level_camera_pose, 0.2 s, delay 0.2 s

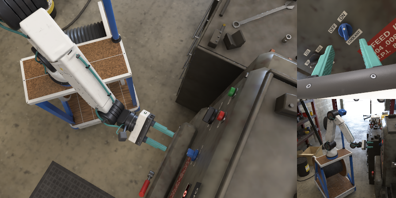R 61 784 87, 88 1 -47, -39 57 -72, 50. Camera 1862, 0 96 29, 100 0 0
R515696272588501453461557428050

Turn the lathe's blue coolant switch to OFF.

R516696271
